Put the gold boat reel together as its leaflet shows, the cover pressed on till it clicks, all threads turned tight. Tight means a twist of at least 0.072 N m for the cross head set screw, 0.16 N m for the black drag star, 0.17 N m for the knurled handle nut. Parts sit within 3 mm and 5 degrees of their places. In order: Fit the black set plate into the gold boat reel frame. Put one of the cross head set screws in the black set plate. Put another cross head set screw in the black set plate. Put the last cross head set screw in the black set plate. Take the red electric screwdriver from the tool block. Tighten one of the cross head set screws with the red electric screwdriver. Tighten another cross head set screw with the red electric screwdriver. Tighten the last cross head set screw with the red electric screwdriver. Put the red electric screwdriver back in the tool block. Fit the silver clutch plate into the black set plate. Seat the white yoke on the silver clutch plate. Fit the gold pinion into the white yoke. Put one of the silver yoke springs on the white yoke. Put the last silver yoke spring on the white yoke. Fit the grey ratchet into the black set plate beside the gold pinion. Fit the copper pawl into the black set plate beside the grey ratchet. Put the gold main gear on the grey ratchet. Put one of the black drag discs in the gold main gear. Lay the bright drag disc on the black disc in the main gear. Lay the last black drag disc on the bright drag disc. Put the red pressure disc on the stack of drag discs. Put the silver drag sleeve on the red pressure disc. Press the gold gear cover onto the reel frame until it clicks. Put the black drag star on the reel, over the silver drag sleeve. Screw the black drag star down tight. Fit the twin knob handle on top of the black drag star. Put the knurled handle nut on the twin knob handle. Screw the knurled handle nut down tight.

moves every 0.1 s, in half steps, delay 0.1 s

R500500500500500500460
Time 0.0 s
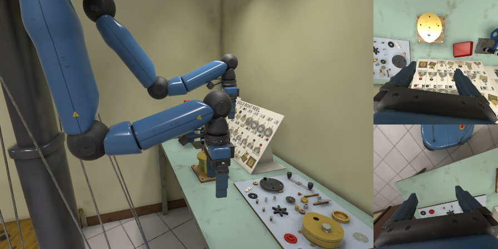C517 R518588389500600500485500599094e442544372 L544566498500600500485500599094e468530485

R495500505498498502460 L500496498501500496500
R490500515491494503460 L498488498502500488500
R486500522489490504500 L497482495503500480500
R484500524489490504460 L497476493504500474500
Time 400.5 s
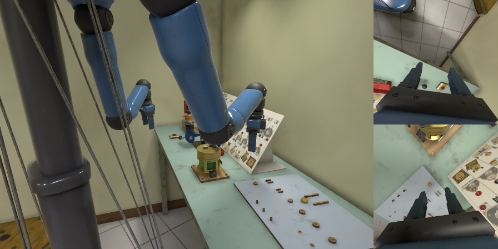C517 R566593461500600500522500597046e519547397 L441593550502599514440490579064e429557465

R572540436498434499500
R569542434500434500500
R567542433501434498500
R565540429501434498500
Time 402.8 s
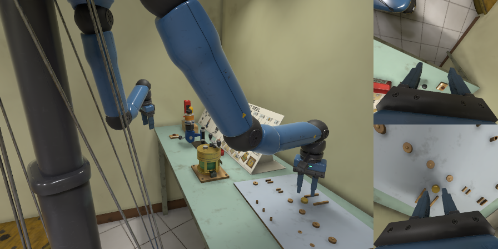C517 R602619423500600500415500552032e534546384 L441593550502599514440490579064e429557465

R500512500
R500522500
R500526500
R500526500
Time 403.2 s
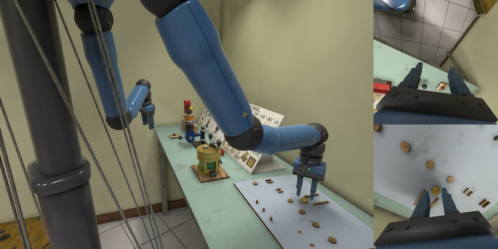C517 R602622423500600500415500552032e535546384 L441593550502599514440490579064e429557465

R500524500
R498520499
R498510499
hold
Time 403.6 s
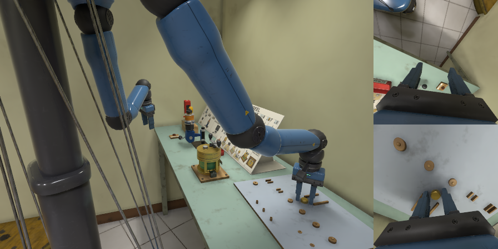C517 R602627423500600500415500553032e536545385 L441593550502599514440490579064e429557465

hold
R500500500500500500468
hold
hold
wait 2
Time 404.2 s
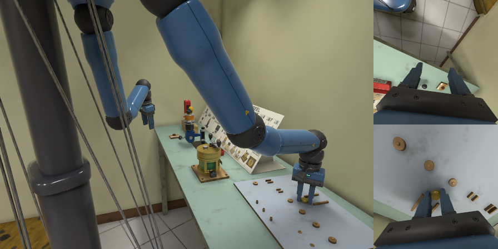C517 R603627423500600500415500553023e536544385 L441593550502599514440490579064e429557465

hold
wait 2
R497478501500498500500
R494458506500492500500
R484456519500478500500
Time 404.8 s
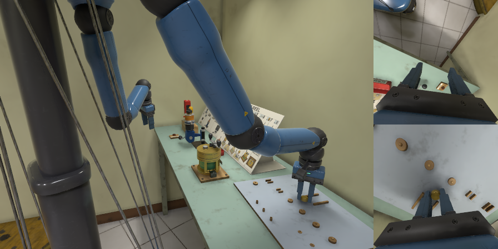C517 R602624423500600500414500551023e535545385 L442593550502599514440490579064e429557465

R475462531499464502500
R464466542499450502500
R459468550500442500500
R455468553500438500500
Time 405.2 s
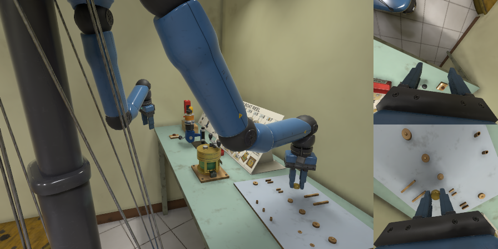C517 R596616431500600500402500522023e531547386 L441593550502599514440490579064e429557465

R454466554500436500500
R453466553500436500500
R452466551500436500500
R452466551499436502500
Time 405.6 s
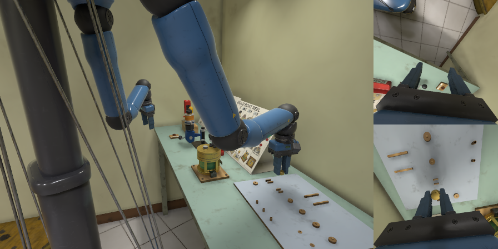C517 R585608443501600500404501472023e526548389 L441593550502599514440490579064e429557465

R450466550499436502500
R451464548502434501500
R449466547502434501500
R448466546500436500500
